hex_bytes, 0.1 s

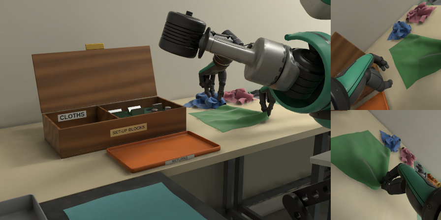R 388 398 1379, 0 100 0, -53 -1 85, 0, tips 15 40 125, 25 50 125, 7 49 126, -10 43 56, -22 42 51. L 171 306 1276, 0 100 1, 44 1 -90, 36, tips 15 -21 124, 24 -73 125, 6 -72 125, -10 -40 66, -22 -39 59. Base. Camera 434, 0 27 96, 100 1 0

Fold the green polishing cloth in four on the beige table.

7BA7A4807800800800FFF80080080080080080080080080080080080080080080084884585C8067FA7A39E8800800800800800800800800800800800800800800800800800800
